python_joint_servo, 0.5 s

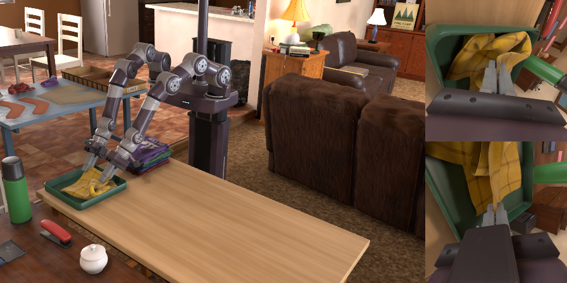R joints -11 64 32 56 2 -17 -84, 660 -73 852, 69 12 -72, 72 -1 69, 6. L joints -12 64 38 45 -1 -10 -81, 673 56 854, 68 -15 -72, 73 -1 69, 7. Torso joints 794. Base. Camera 1645 1269 1711, -75 -52 -40, -58 81 5
right.servo_j([-0.196, 1.110, 0.562, 0.985, 0.040, -0.290, -1.458])
right.gripper.move(0.006)
left.servo_j([-0.214, 1.110, 0.665, 0.777, -0.018, -0.181, -1.410])
left.gripper.move(0.007)
torso.move(0.794)
base.move(0.000, 0.000, 0.000)

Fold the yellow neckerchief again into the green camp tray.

right.gripper.move(0.000)
